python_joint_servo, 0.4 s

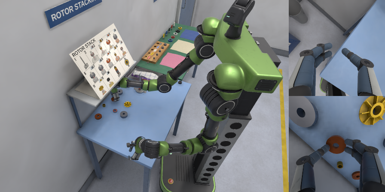R joints -2 29 67 -32 -72 -124, 683 -252 39, -1 0 -100, -64 77 1, 37, tips 0 -27 144, 12 28 146, -12 26 146. L joints 23 -13 125 50 -90 82, 464 262 107, 47 0 -88, 23 -97 12, 24, tips 0 21 146, 12 -20 147, -12 -20 146. Torso joints 638. Base. Camera 351 830 1153, 6 -71 -70, -99 -10 2
right.servo_j([-0.041, 0.498, 1.167, -0.565, -1.250, -2.159])
right.gripper.move(0.037)
right.move_thumb(0.000, -0.027, 0.144)
right.move_index(0.012, 0.028, 0.146)
right.move_middle(-0.012, 0.026, 0.146)
left.servo_j([0.395, -0.233, 2.178, 0.873, -1.575, 1.438])
left.gripper.move(0.024)
left.move_thumb(0.000, 0.021, 0.146)
left.move_index(0.012, -0.020, 0.147)
left.move_middle(-0.012, -0.020, 0.146)
torso.move(0.638)
base.move(0.000, 0.000, 0.000)

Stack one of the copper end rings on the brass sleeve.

right.servo_j([-0.035, 0.433, 1.271, -0.584, -1.266, -2.167])
right.gripper.move(0.022)
right.move_thumb(0.000, -0.012, 0.140)
right.move_index(0.012, 0.016, 0.144)
right.move_middle(-0.012, 0.016, 0.143)
left.move_middle(-0.012, -0.019, 0.146)
